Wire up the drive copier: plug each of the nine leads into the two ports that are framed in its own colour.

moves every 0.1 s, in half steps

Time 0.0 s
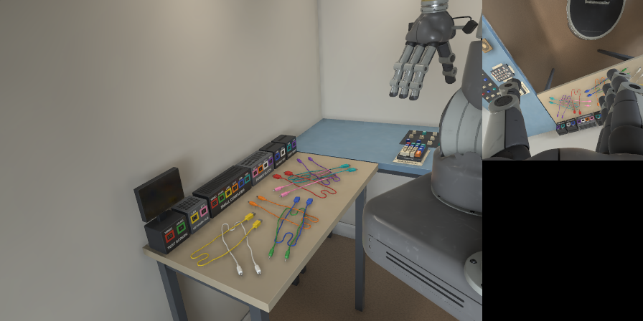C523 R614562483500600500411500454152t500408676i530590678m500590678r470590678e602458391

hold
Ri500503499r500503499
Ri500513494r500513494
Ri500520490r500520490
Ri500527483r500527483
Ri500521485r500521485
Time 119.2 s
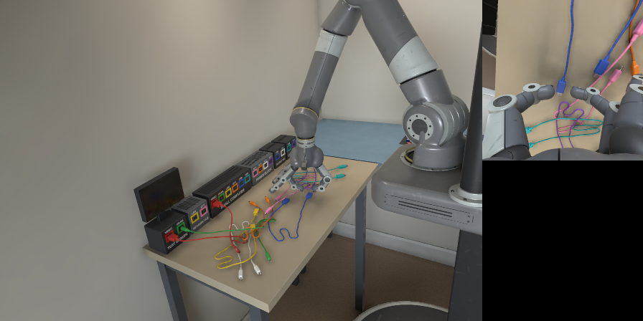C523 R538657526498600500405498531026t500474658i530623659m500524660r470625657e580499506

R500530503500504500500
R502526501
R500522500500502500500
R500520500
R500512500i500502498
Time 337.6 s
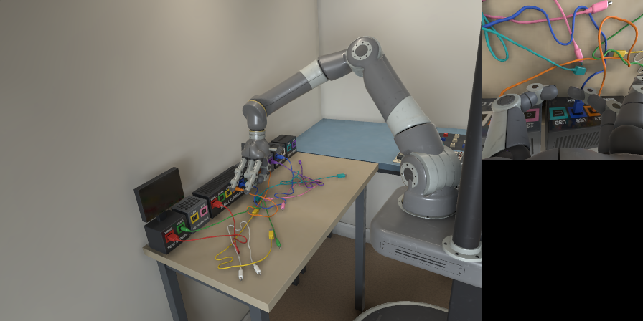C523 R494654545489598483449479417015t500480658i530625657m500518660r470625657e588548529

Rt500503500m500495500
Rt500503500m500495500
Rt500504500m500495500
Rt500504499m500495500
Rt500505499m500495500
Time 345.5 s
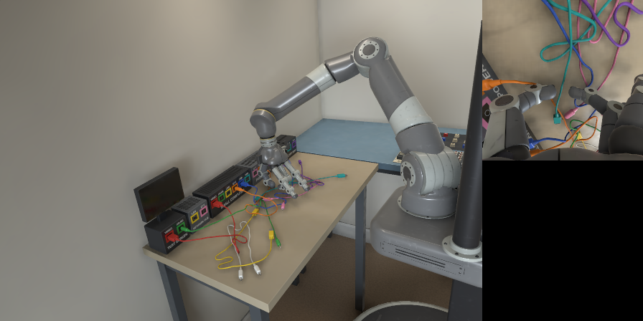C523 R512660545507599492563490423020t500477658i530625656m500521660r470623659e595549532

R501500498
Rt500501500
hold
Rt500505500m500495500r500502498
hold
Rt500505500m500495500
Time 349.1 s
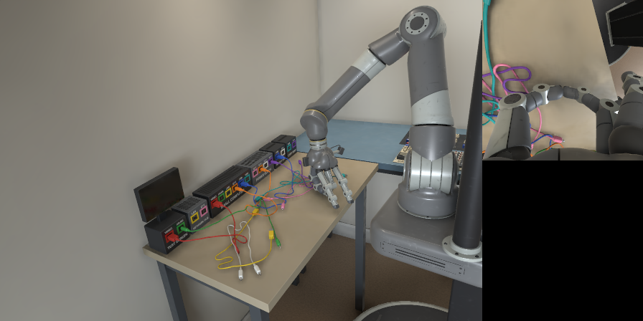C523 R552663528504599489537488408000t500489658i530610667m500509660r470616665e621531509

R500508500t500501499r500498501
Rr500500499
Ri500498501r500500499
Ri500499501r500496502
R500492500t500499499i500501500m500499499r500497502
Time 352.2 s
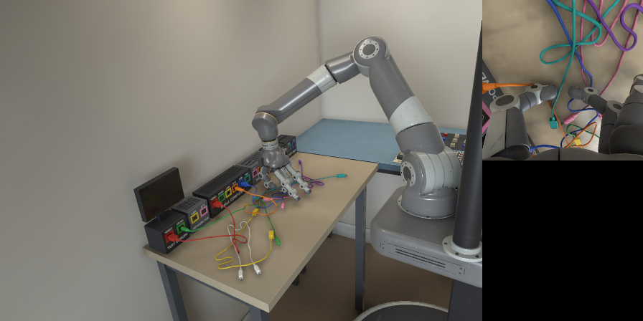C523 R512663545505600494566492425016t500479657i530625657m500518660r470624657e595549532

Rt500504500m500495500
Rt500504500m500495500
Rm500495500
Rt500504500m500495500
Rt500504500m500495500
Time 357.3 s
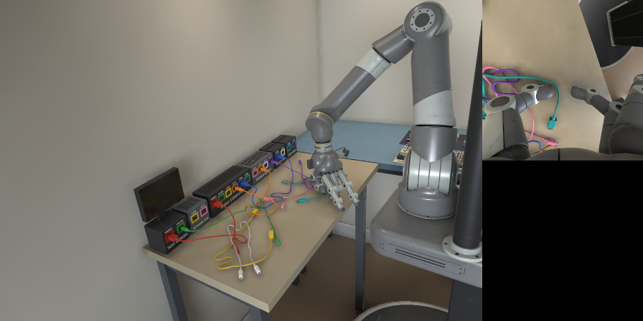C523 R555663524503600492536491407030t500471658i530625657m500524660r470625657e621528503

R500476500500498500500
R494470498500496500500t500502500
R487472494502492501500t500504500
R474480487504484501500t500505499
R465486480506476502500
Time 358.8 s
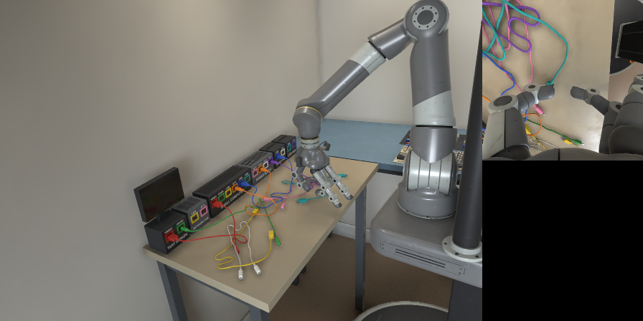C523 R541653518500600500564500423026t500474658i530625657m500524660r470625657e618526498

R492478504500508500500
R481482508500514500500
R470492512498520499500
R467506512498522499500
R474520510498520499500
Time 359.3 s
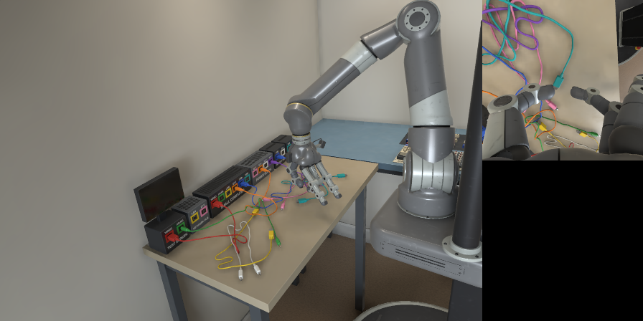C523 R534651520501600499550498413026t500474658i530625657m500524660r470625657e613526499

R485524506500512500500
R493522502
R501514498
hold
R500500500
hold
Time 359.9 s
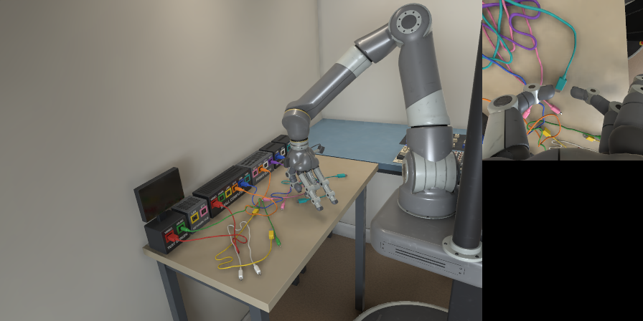C523 R533655520501600499547499412026t500474658i530625657m500524660r470625657e610528504

hold
hold
R503510500500508500500
R504522501500516500500
R504528501500514500500
R506528499499510502500
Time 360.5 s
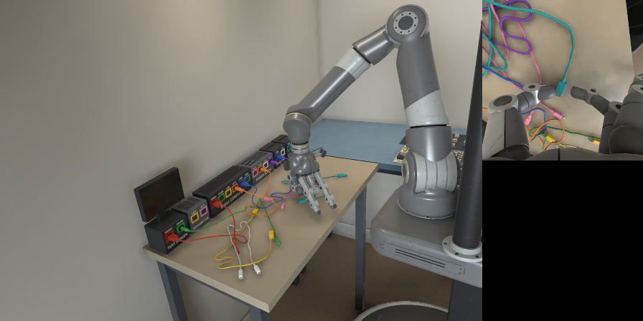C523 R534660521501600499539498408026t500474658i530625657m500524660r470625657e609529505

R503524500
R500518500
R500510500
hold
hold
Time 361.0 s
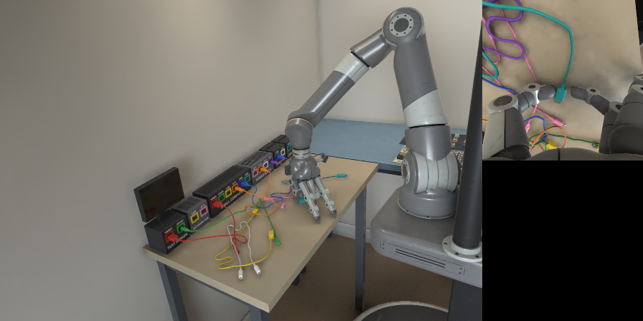C523 R534663521500600498537499407026t500475657i530625657m500524660r470625657e608530508

R500502500
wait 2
Rt500504500m500495500
hold
Rm500495500
Rt500503500m500495500
Rm500495500
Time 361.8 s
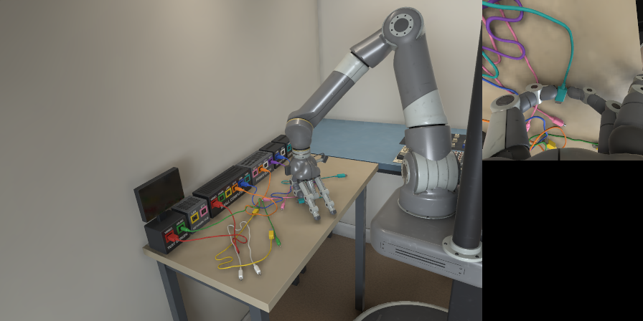C523 R534664521500600498537499407016t500478657i530625657m500517660r470625657e608530508

R500498500t500503500m500499500
R500484500t500506497i500498501m500489494r500497503
R500466500500502500500t500514493i500495504m500477486r500493506
R495448503501510498500t500519488i500493506m500470478r500493506
R488434508501518498500i500492506m500472480r500492506
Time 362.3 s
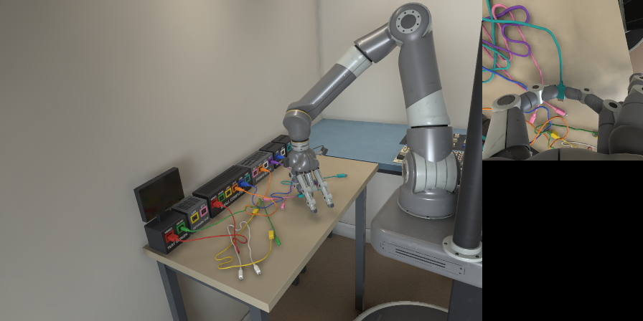C523 R533654521501600499532499405009t500480659i530619662m500512657r470618662e609527502

R480430512500528500500t500521487i500492506m500471481r500492506
R471432517502538501500t500522485i500492506m500474484r500492506
R456450526503544500500t500521485i500492505m500486499r500492505
R445474533500544500500t500521486i500492505m500489502r500492505
R436498538500544500500t500504499i500515488m500511516r500515488
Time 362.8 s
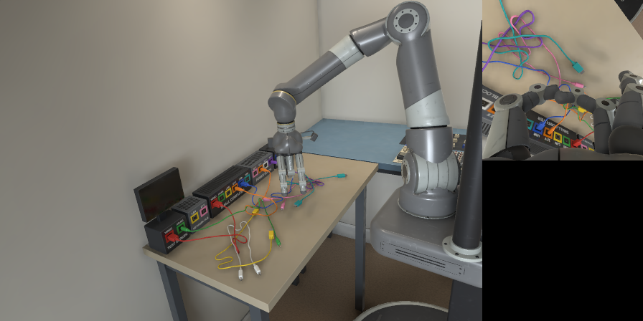C523 R522641528500600500494500400000t500482660i530607670m500498646r470607670e606526498

R445510533500534500500t500508499m500509515
R472510516500516500500t500507496i500514489m500508511r500514489
Rt500514492i500499500m500490495r500500501
Rt500520486i500492506m500477483r500492506
R500498500502498501500m500476483
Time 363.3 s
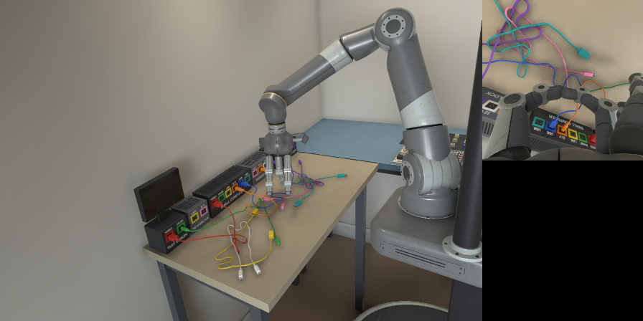C523 R516643531500600500483500402000t500489658i530618662m500506658r470618663e601529506

Rt500513490i500492506m500482487r500492506
Rt500509493i500492505m500487492r500492505
R500500500t500506495i500492505m500491495r500492505
R500492500500510500500t500502496i500498501m500496496r500498501
R503480500500524500500t500493498i500507496m500508500r500508495
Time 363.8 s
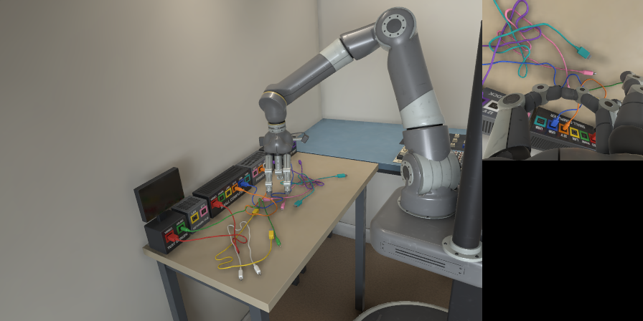C523 R516641531500600500477500403000t500487657i530609668m500506657r470609668e601529504

R505466497500538500500t500485501i500510493m500518502r500512492
R505456497500550500500t500484502i500513490m500519504r500511492
R505460497500548500500t500490501i500509493r500509493
R504470498500536500500t500496500i500505496m500505501
R503482500498520499500i500502498m500501500
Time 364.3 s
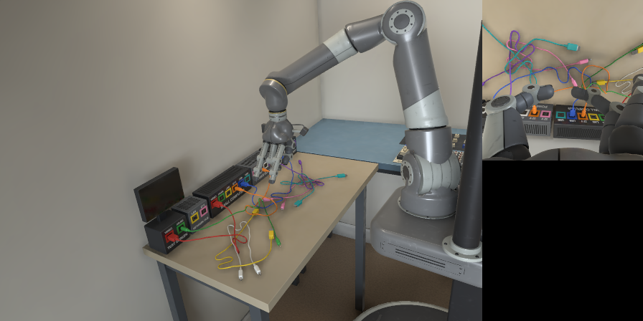C523 R518632531500600500442500419029t500473657i530624658m500525660r470625657e601524494

R502494501498508499500t500501500m500499500
hold
R500500500i500501500
Rm500499500
Rm500499500
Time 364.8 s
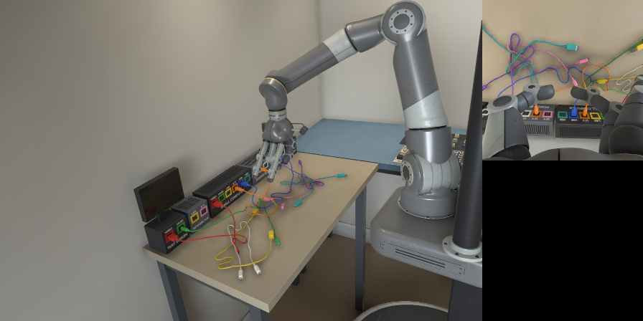C523 R518631531500600500440500420027t500474658i530626656m500524660r470625657e601524494

Rt500501500m500499500
Rm500499500
hold
R503504497500490500500
R505510494500476500500
R509516489500458500500
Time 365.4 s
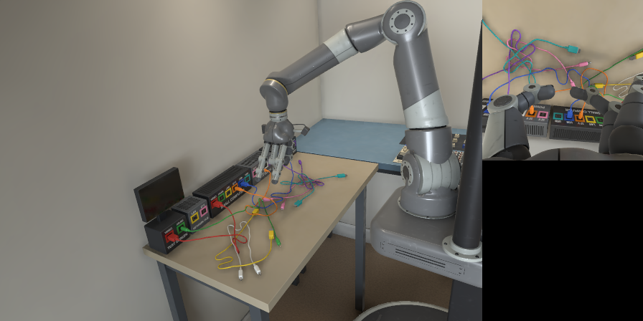C523 R519633530500600500452500412025t500475658i530625657m500523660r470625657e602524494

R514522486500440500500
R519526479500426500500m500501500e518502509
R522532476499414502500e520504516
R523534478497408500500
R522534476498406499500
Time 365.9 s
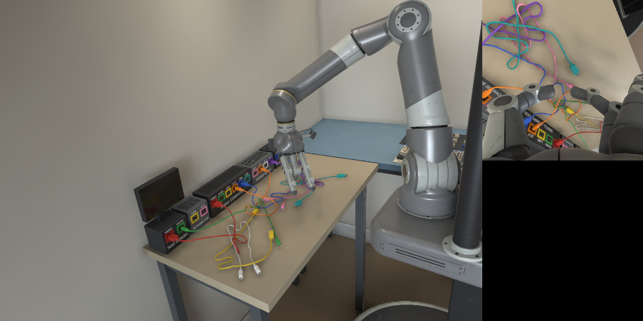C523 R524641524500600499529499404026t500475658i530625657m500524660r470625657e606525497

R519532477500408500500
R520532478498414499500
R518534481498424499500e526526557
R515536484498438499500e532542582
R510536490500460500500e520540570
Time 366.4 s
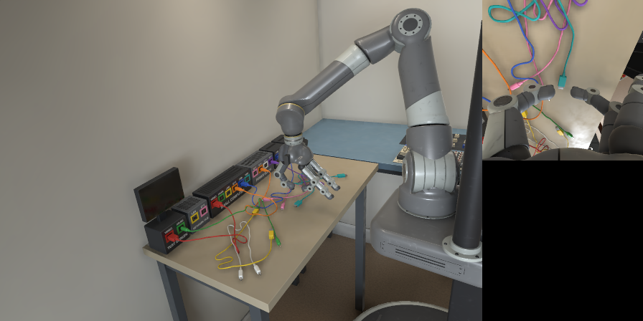C523 R529651519501600499585498448026t500475658i530625657m500524660r470625657e613532511

R504534495500482500500
R501524496500494500500
R500510500
hold
hold
hold
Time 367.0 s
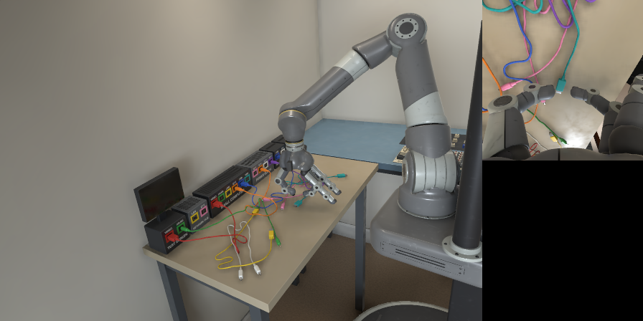C523 R529655518501600499588498452026t500475658i530625657m500524660r470625657e613535516

R500512500
R503524500
R503528500
R501526498
R500524500
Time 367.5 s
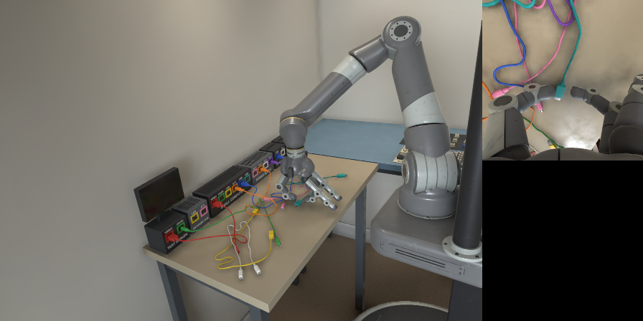C523 R530662518501600499588498452026t500475658i530625657m500524660r470625657e611537519

R499520502
R500512500
hold
Rt500499501
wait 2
Rt500504501m500495501
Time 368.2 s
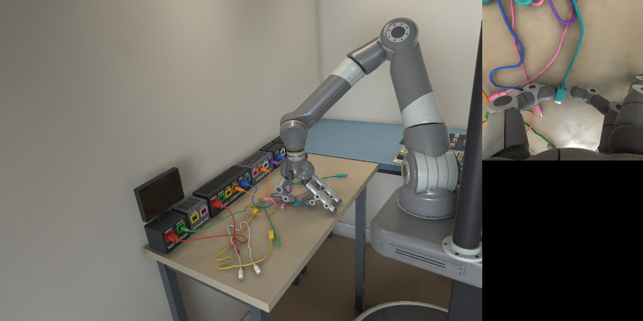C523 R529664518501600499588499452025t500475657i530625657m500524660r470625657e609537520

hold
Rm500495500
Rt500503500m500495500
Rt500503500m500495500
R502498501t500498500m500499500
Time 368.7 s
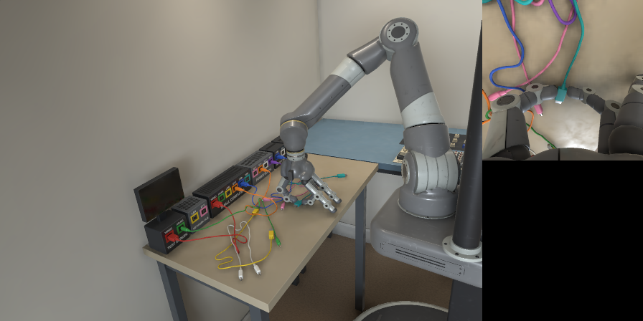C523 R529663518501600499588499452015t500479658i530625657m500517661r470625657e609537520

R502486501t500505497i500498502m500489494r500498502
R500470500t500513492i500494505m500478485r500494505
R497454500500508500500t500519488i500491508m500472480r500491508
R493444505500518500500i500492506m500475483r500492506
R490436510500532500500t500521487i500492506m500473483r500492506
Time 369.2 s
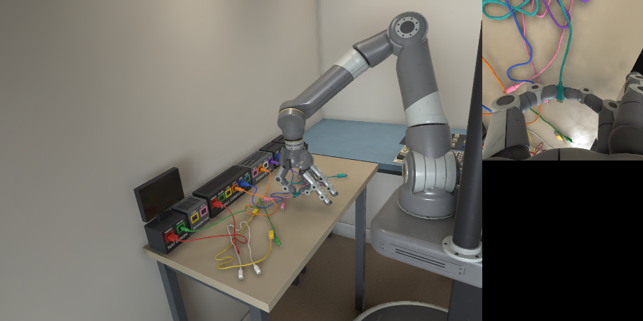C523 R529652519501600499582499443008t500479659i530615665m500510655r470615665e613534515

R486432512500546500500t500522486i500492506m500474485r500492506
R482434513500552500500t500524483i500492505m500485497r500492505
R476442517500554500500t500522486i500493505m500488500r500492505
R472460521500554500500t500521486i500495503m500488501
R466480526500556500500t500508499i500517486m500508515r500518486
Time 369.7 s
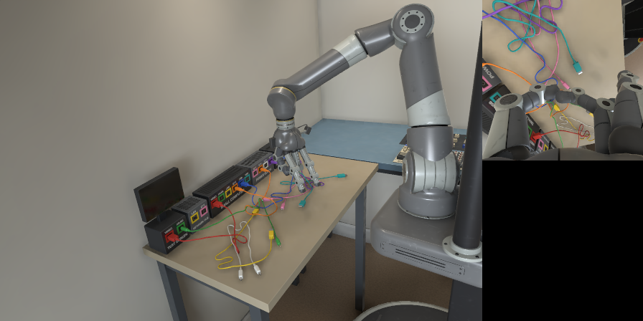C523 R522637524500600499544499410000t500482660i530606671m500499647r470606671e611528505

R468498523500546500500t500507496i500518486m500508512r500518486
R484504513t500517489i500510493m500496502r500509493
R497502503t500522485i500494505m500479486r500494505
R500500500502500501500t500522485i500492506m500475482r500492506
Rt500518487i500492506m500478485r500492506
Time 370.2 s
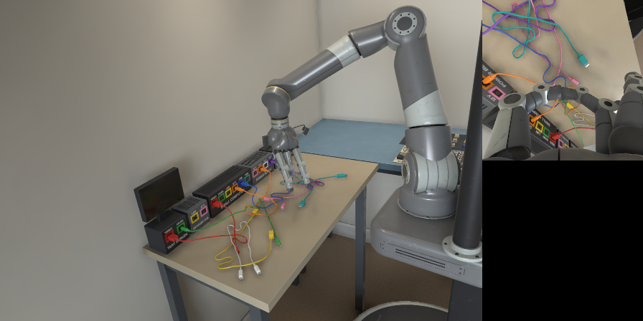C523 R519637526500600500529500404000t500489658i530614666m500506657r470614666e607529506

Rt500514489i500492505m500482488r500492505
Rt500511491i500492505m500486491r500492505
R508506499500490500500t500507493i500497502m500490494r500497502
R521514496498476499500t500498496i500508494m500503499r500508495
R539526496497460497500t500489500i500515489m500514503r500515490
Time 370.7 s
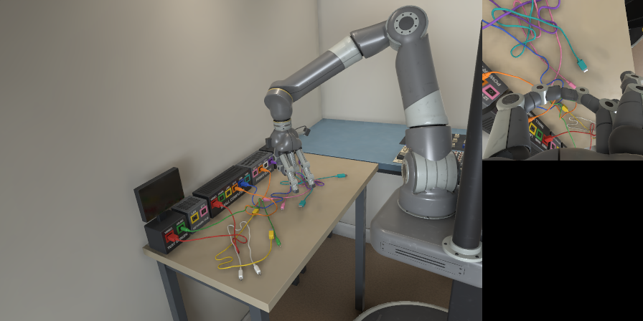C523 R522640526501600499542499409000t500486657i530612667m500507655r470612667e609529506

R553536494496444499500t500488501i500515489m500517505r500515489
R556538494496438499500t500491501i500510492m500513504r500509492
R553536494497442497500m500505501
R539536496498456496500t500499500m500501500r500503497e528520533
R525534497498472496500t500501500r500503497e520528545
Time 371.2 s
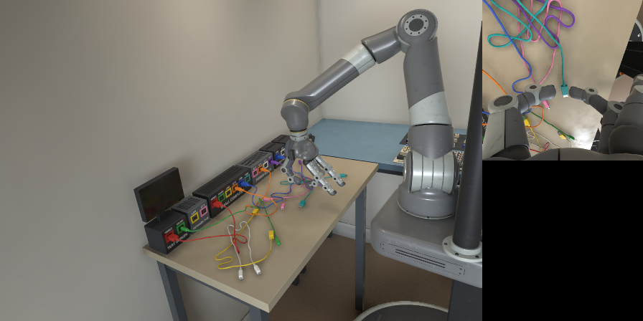C523 R536650524504600497580495441022t500476657i530625657m500521660r470621660e618533513

R511536499498486499500m500499500r500503497e507526539
R504540498r500503497e493518528
R501538498r500503497e485512522
R500534500m500499500r500503497e486510517
R500530500t500501500e487510513
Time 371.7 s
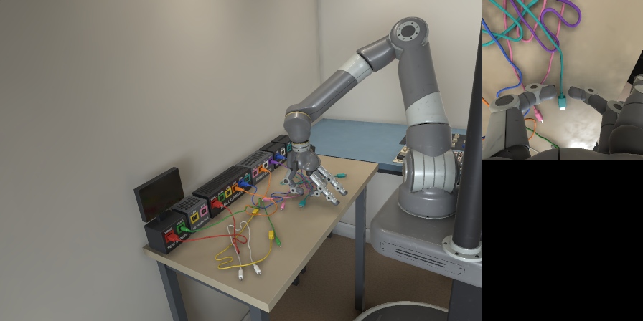C523 R537660524504600496582495444019t500477658i530625657m500520660r470618663e617538521

R498526499m500499500r500506494e490510512
R500516500r500507494
hold
Rr500505496
R500500500r500502498
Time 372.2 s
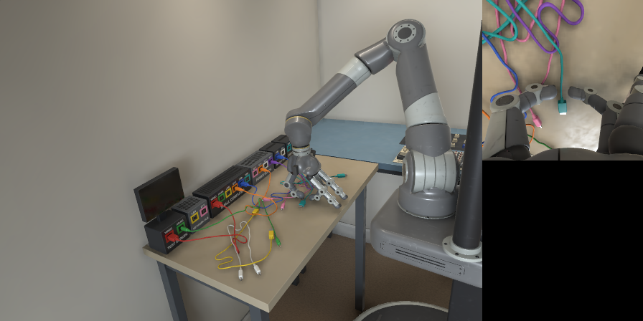C523 R537663524504600497582495443018t500478658i530625657m500519660r470624658e616539523

Rr500501499
hold
Rt500501500m500499500
Rt500505500m500495500
hold
Rm500495500
Rt500504500m500495500
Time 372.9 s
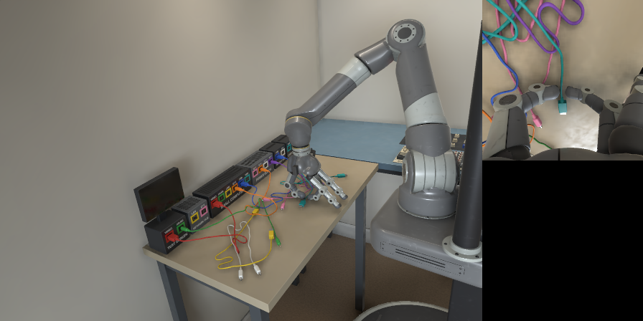C523 R536663524504600497582495443008t500482658i530625657m500514660r470625657e616539523

Rm500495500
Rt500504500m500495500
Rt500504500m500495500
Rt500504500m500495500
Rt500504500m500495500
Rt500505500m500495500
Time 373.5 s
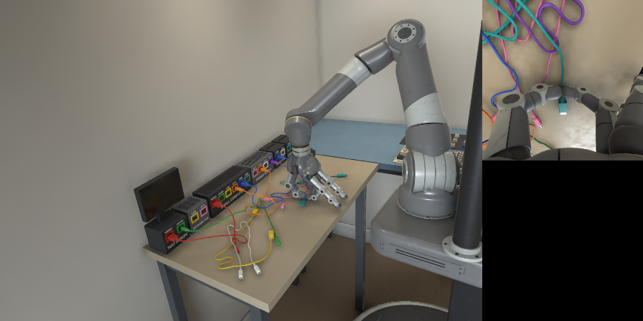C523 R536663524504600497582495443000t500487659i530625657m500508661r470625657e616539523

R504500498500508500500t500501499m500498499
R509498495500520497500t500505497i500497503m500492495r500498502
R515498491500526497500t500508494i500493506m500486491r500494505
R515498491498528499500t500510493i500493506m500483489r500493506
R515498491498530499500t500510494i500492506r500492506
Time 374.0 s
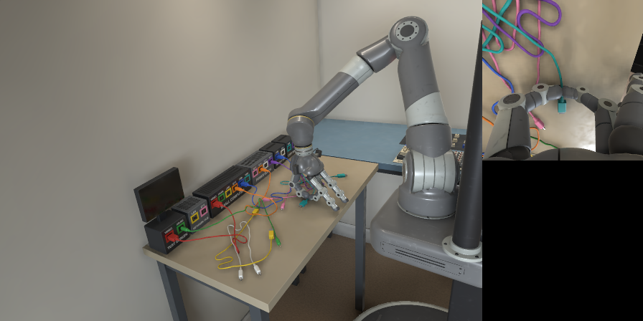C523 R539663523505600495570494429000t500488658i530619662m500507661r470620661e617537520

R513498493498528499500i500492506r500492506
R511498493500526500500i500492506r500492506
R511500496500526500500i500492505r500492505
R509502495500524500500i500492505r500492505
R508502496500522500500i500493504r500492505
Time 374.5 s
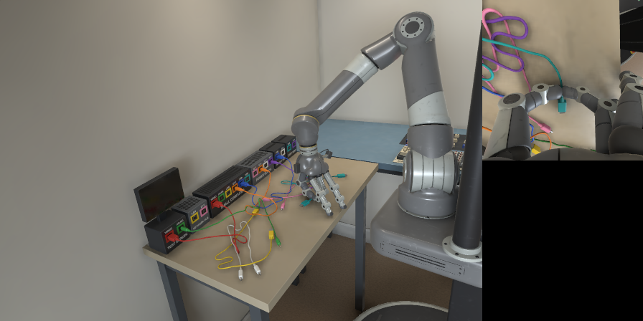C523 R542663521504600494550493413000t500488659i530607670m500507661r470607670e618534515

R508500496500524500500i500492504r500492505
R508500496500524500500
R508502496499522502500i500494503r500496502
R507504498500522500500i500494503
R504504498502516501500i500494503r500497501
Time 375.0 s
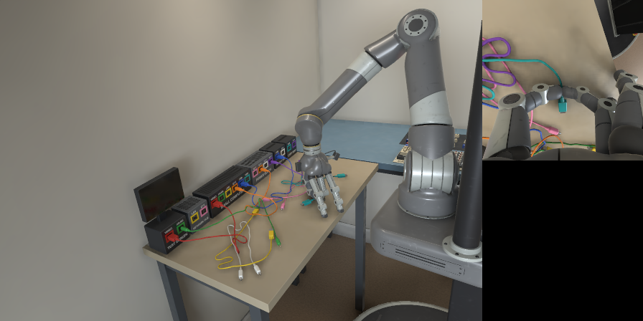C523 R545662520503600492529492405000t500488659i530600674m500507661r470602673e619533512

Rr500496502
Rr500495502
Rr500495502
Rr500496502
R500504500504502501500t500507495i500501500m500488492r500501500
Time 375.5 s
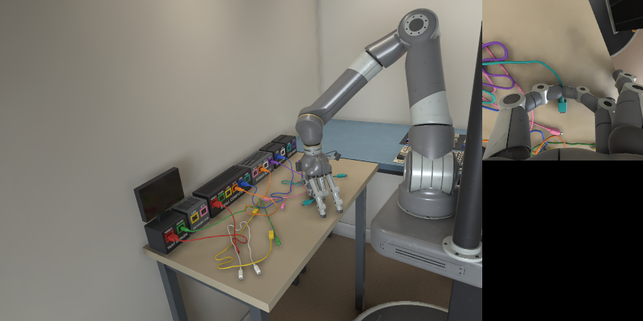C523 R545662520502600491527491404000t500488659i530599674m500507661r470600674e620533512

Rt500498497i500506497m500501496r500509495
Rt500489499i500520487m500513498r500514491
Rt500487500i500517489m500516500r500513492
Ri500517488m500515502r500516488
R499498502i500511492m500507501r500512490
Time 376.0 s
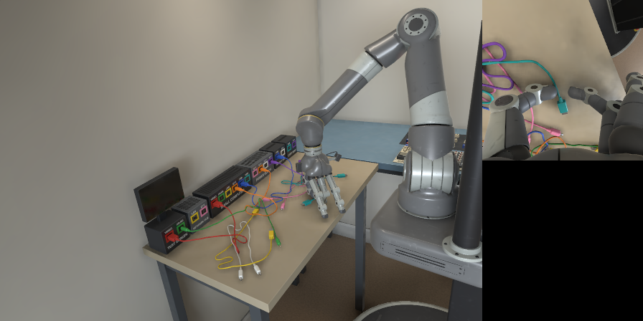C523 R545663520502600493526493404022t500477658i530619662m500521660r470616664e619532511

hold
Rt500499500i500502498r500504497
R500492500
R500480500i500501499
R497472497500496500500i500503497
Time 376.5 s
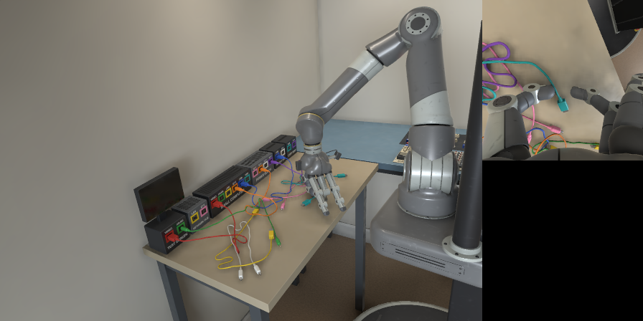C523 R545661520502600494527493404026t500474658i530622659m500524660r470625657e620531509

R493470497500492500500
R483474496504484501500
R474482494507476503500
R469488493507474503500
R472492493506476502500
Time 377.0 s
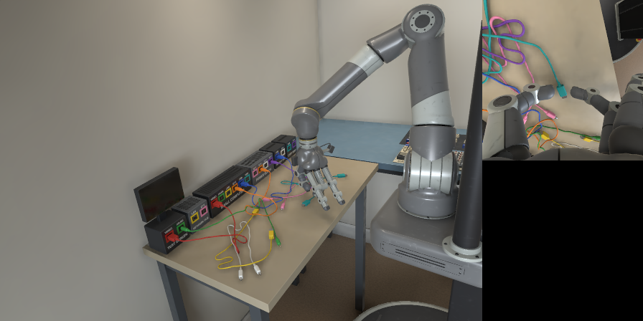C523 R539654519501600498543498410026t500474658i530622659m500524660r470625657e620530507

R483494496503484503500
R494498498502494501500
hold
hold
hold
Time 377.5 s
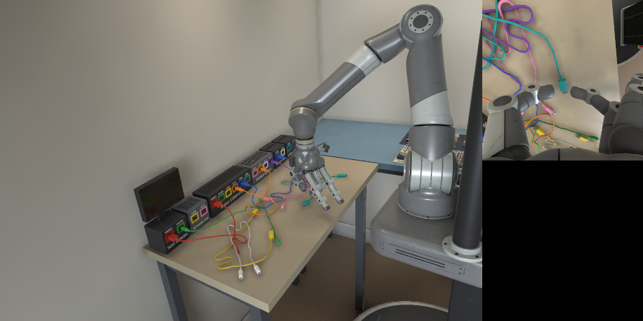C523 R537654518500600500549500413026t500474658i530622659m500524660r470625657e619530507

R500504500500488500500
R498510499498476499500
R498514499498470499500
R498514499498468499500
R498514499500466500500
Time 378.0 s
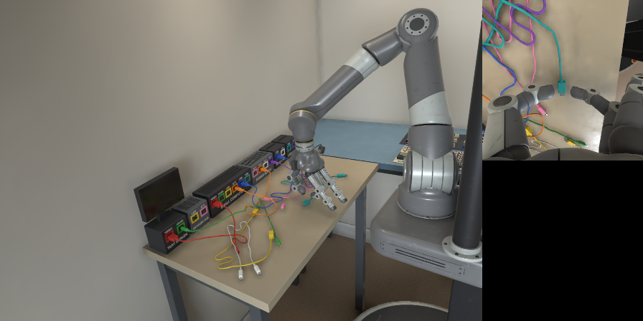C523 R537657518501600499567499426026t500474658i530622659m500524660r470625657e618533512

R497514497500466500500
R497518497498470499500
R498522499498476499500
R498522499500486500500
R500522500
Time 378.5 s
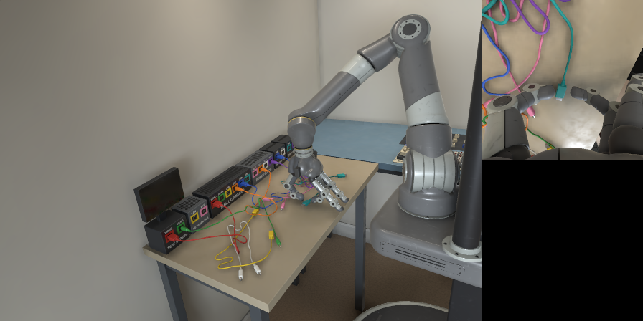C523 R536662517502600499584498445026t500474658i530622659m500524660r470625657e616536519

R500514500
R500504500
R501502498500500500500
hold
Rt500500501
hold
Rt500503501i500502498m500496500
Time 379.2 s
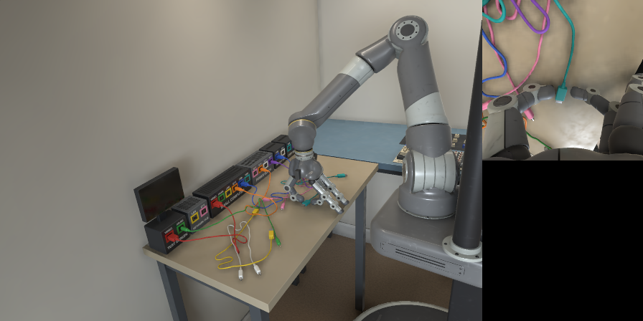C523 R536663517501600499584498445026t500475657i530622659m500523660r470625657e616537519

Rt500504500m500495500
Rm500495500
Rt500503500m500495500
Rt500503501m500495500
R500500500t500503501m500495500
